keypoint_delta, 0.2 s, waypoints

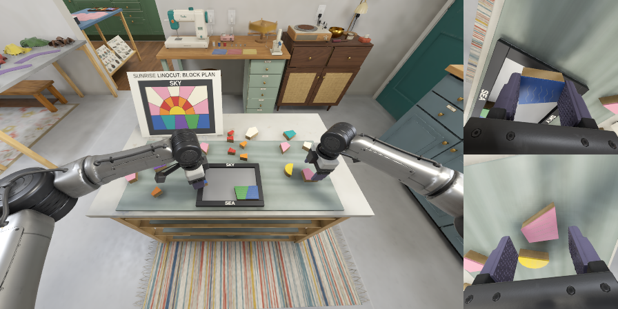R 319 506 329, 0 100 1, 3 1 -100, 70. L -124 488 278, 0 100 0, -35 0 94, 52. Base. Head 0 52. Camera 1319, 0 78 62, 100 0 0

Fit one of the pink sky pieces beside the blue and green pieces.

R506504502500500500500500500 L520505482513500498488500503 B500500500
